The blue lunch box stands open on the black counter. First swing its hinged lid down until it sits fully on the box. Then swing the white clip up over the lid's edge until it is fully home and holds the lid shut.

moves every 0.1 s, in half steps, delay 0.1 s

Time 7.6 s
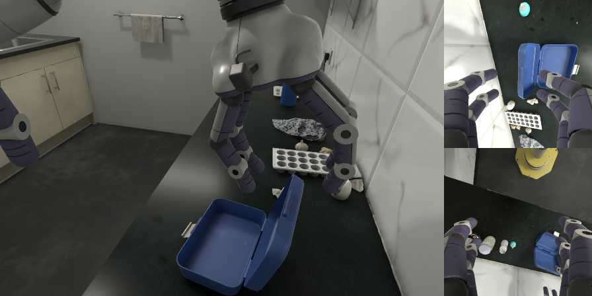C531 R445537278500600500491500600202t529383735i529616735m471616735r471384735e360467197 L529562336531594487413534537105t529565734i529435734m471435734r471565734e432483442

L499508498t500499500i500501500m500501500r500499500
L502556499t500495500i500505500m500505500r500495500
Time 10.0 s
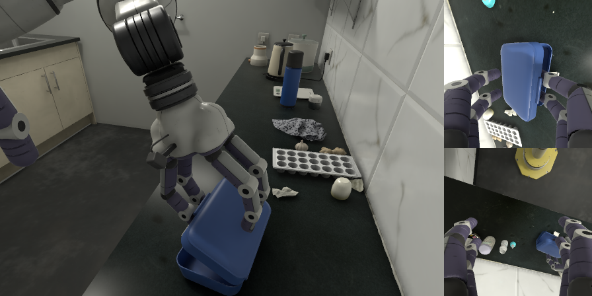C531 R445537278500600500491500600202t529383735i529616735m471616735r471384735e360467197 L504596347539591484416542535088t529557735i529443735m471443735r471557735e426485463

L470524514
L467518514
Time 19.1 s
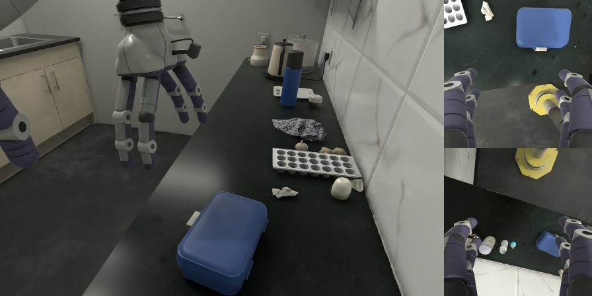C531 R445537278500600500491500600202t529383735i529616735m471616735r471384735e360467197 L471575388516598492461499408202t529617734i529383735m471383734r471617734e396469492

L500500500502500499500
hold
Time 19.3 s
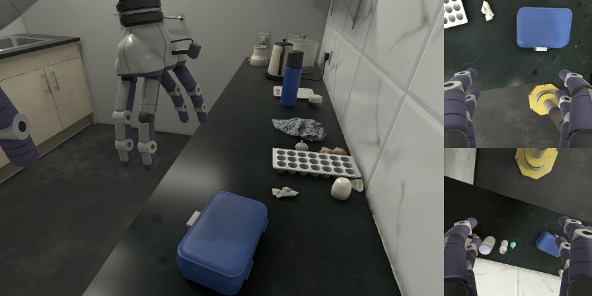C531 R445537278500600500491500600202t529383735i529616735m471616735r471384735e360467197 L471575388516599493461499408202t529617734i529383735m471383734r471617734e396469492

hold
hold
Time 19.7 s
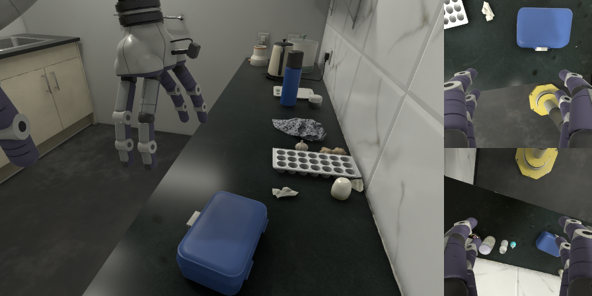C531 R445537278500600500491500600202t529383735i529616735m471616735r471384735e360467197 L471575388516598493461500408202t529617734i529383735m471383734r471617734e396468492

hold
hold
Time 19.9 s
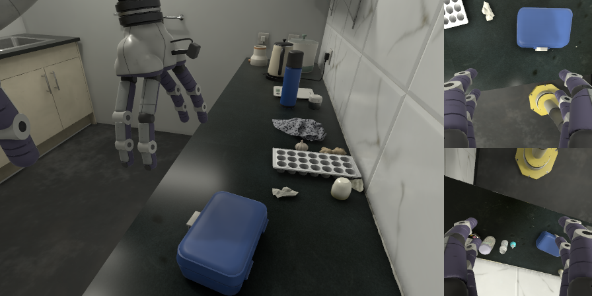C531 R445537278500600500491500600202t529383735i529616735m471616735r471384735e360467197 L471575388516598493461500408202t529617734i529383735m471383734r471617734e396468492

hold
hold
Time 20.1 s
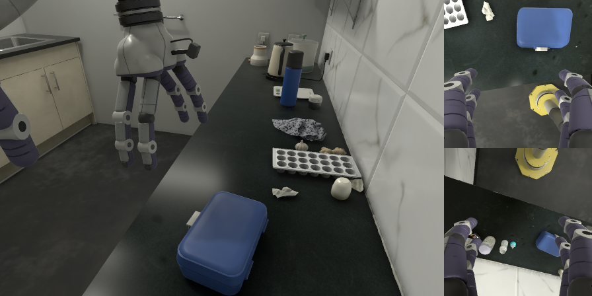C531 R445537278500600500491500600202t529383735i529616735m471616735r471384735e360467197 L471575388516598493461500408202t529617734i529383735m471383734r471617734e396468492

done
